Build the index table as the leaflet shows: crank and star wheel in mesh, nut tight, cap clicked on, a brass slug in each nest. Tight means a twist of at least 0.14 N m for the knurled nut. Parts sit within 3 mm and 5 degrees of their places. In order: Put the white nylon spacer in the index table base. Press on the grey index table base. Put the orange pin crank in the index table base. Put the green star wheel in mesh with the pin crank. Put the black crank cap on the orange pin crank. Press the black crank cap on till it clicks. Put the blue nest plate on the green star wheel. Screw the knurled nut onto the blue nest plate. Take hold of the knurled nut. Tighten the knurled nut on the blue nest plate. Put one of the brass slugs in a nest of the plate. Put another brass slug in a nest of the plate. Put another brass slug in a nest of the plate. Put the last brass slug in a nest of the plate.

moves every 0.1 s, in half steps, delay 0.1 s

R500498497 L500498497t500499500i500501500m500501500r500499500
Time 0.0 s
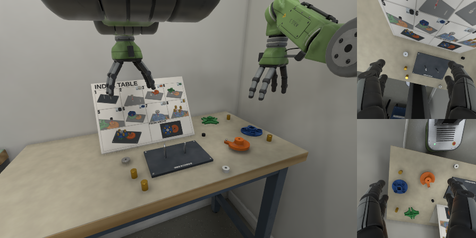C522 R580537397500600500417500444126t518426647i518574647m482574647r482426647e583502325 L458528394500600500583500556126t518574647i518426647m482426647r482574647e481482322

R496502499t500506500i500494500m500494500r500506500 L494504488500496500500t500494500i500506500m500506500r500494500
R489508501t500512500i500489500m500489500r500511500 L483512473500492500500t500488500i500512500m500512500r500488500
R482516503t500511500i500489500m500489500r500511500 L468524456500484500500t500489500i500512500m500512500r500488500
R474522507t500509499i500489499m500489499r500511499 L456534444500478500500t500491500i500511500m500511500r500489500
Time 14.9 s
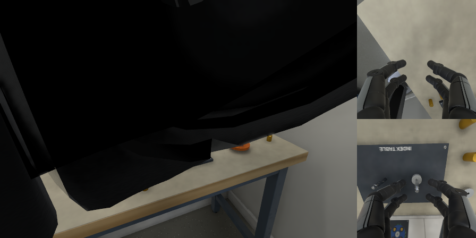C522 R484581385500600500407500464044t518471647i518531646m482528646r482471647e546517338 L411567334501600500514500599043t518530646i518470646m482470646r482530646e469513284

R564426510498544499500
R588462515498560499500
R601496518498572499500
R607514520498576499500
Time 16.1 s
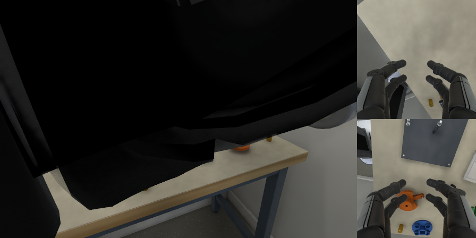C522 R541573396499600500452499588042t518471647i518529646m482528646r482471646e575526328 L411567334501600500514500599043t518530646i518470646m482470646r482530646e469513284

R578512512500556497500
R559508509500542497500
R539506506501528498500
R522502502501514498500
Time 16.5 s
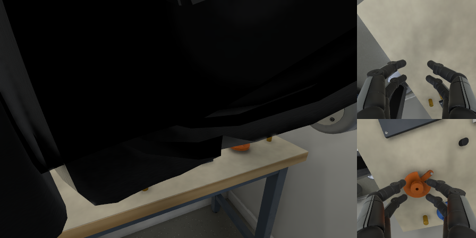C522 R558576399500600500493500600042t518471647i518529646m482528646r482471646e579528326 L411567334501600500514500599043t518530646i518470646m482470646r482530646e469513284

hold
R501498498500500500500
hold
hold
hold
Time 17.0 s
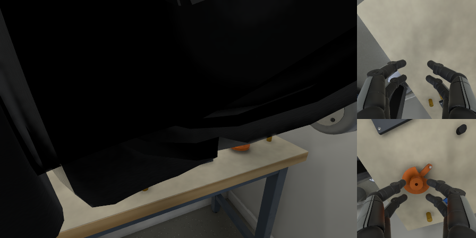C522 R560577399500600500499500600042t518471647i518529646m482528646r482471646e580528326 L411567334500600500514500599043t518530646i518470646m482470646r482530646e469513284

hold
hold
R501500498
hold
R500500497
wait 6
R500516500t500506500i500495500m500495500r500505500
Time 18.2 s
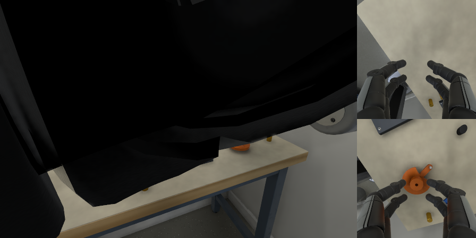C522 R560577399500600500499500600042t518471647i518529646m482528646r482471646e580528325 L411567334501600500514500599043t518530646i518470646m482470646r482530646e469513284

R500534500t500511500i500489500m500490500r500511500
R500538500t500512500i500488500m500489500r500512500
R503532500t500511500i500488500m500489500r500512500
R501520498t500505500i500495500m500496500r500505500
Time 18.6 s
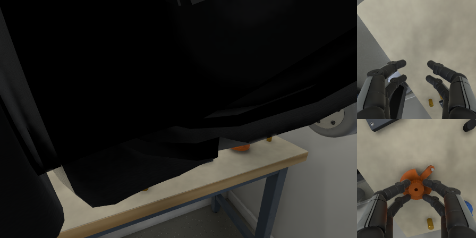C522 R560584399500600500499500600021t518482647i518519647m482519646r482481647e580530325 L411567334500600500514500599043t518530646i518470646m482470646r482530646e469513284

R501508498t500501500i500495500m500496500r500505500
Rt500504498i500494498m500494498r500507498
Rt500509496i500487494m500487495r500514494
Rt500514494i500481491m500481492r500520491
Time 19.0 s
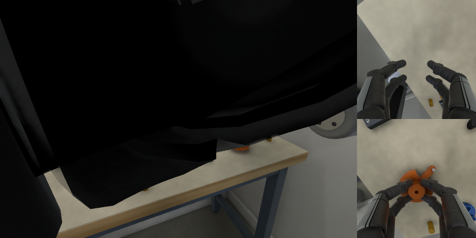C522 R560585399500600500499500600014t519486646i518515647m482516646r482484647e580530325 L411567334500600500514500599043t518530646i518470646m482470646r482530646e469513284

Rt500510496i500485494m500485494r500516493
Rt499508497i500488495m500488495r500513495
Ri500488496m500489496
Rr500512495
hold
R501496498
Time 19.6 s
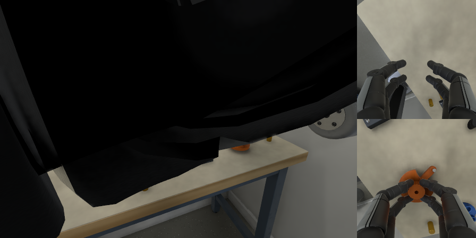C522 R560585399500600500499500600010t519488646i518514646m482514646r482486646e580530325 L411567334500600500514500599043t518530646i518470646m482470646r482530646e469513284

R501484498
R494470498500496500500
R466460491500480500500
R436454484500464500500
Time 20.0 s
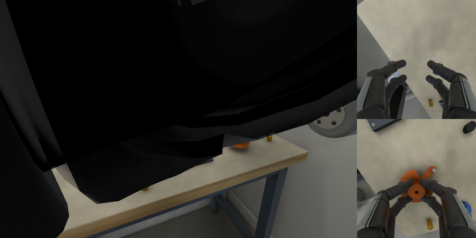C522 R559581399500600500496500600010t519488646i518514646m482514646r482486646e580530325 L411567334500600500514500599043t518530646i518470646m482470646r482530646e469513284

R410456478500450500500i500486494m500487495r500513495
R394460479500440500500t499509496i500484493m500485494r500515494
R388462476500436500500t499511496i500483493m500483493r500517493
R389462475499436502500t499511495i500482492m500483492r500518492
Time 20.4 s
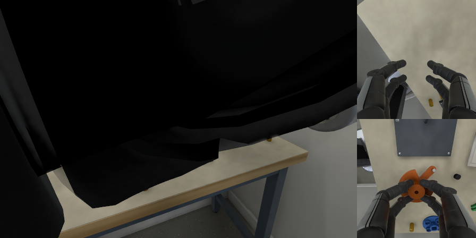C522 R538572395500600501457499590010t519488646i518514646m482514646r482486646e575527327 L411567334500600500514500599043t518530646i518470646m482470646r482530646e469513284

R390462478499436502500
R392464477499436502500t499511495
R400476478499442502500
R415494481499452502500
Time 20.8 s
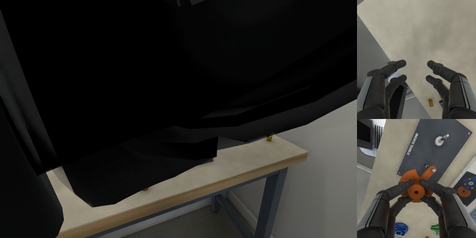C522 R514565390501600500420500560009t519488646i518513646m482513645r482486646e565522333 L411567334500600500514500599043t518530646i518470646m482470646r482530646e469513284

R449512487499470502500
R481522495500488503500e492496501
R498516499500496503500e501498498
hold
